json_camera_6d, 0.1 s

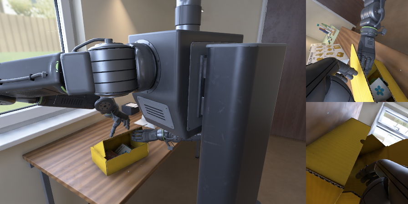R -67 185 937, -59 6 80, -80 11 -59, 77, tips 13 -7 104, 18 82 106, 3 82 106, -11 81 102, -24 81 89. L -145 126 776, -20 87 45, -63 23 -74, 79, tips 13 6 104, 18 -85 105, 4 -85 105, -11 -86 102, -23 -84 88. Base. Camera 552, -1 -96 -29
{"right": {"position": [-0.067, 0.185, 0.937], "rotation": [0.119, 0.993, 0.017, -0.797, 0.106, -0.594], "gripper": 0.077, "thumb": [0.013, -0.007, 0.104], "index": [0.018, 0.082, 0.106], "middle": [0.003, 0.082, 0.106], "ring": [-0.011, 0.081, 0.102], "little": [-0.024, 0.081, 0.089]}, "left": {"position": [-0.145, 0.126, 0.776], "rotation": [0.749, 0.432, -0.503, -0.631, 0.234, -0.739], "gripper": 0.079, "thumb": [0.013, 0.006, 0.104], "index": [0.018, -0.085, 0.105], "middle": [0.004, -0.085, 0.105], "ring": [-0.011, -0.086, 0.102], "little": [-0.023, -0.084, 0.088]}, "base": [0.000, 0.000, 0.000]}

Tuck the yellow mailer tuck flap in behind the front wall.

{"right": {"position": [-0.067, 0.185, 0.937], "rotation": [0.118, 0.993, 0.017, -0.797, 0.105, -0.594], "gripper": 0.081, "thumb": [0.013, -0.007, 0.104], "index": [0.018, 0.085, 0.106], "middle": [0.003, 0.085, 0.105], "ring": [-0.011, 0.086, 0.102], "little": [-0.024, 0.085, 0.088]}, "left": {"position": [-0.145, 0.126, 0.777], "rotation": [0.749, 0.432, -0.502, -0.631, 0.236, -0.739], "gripper": 0.079, "thumb": [0.015, 0.006, 0.105], "index": [0.018, -0.085, 0.106], "middle": [0.004, -0.085, 0.105], "ring": [-0.011, -0.086, 0.102], "little": [-0.023, -0.085, 0.088]}, "base": [0.000, 0.000, 0.000]}
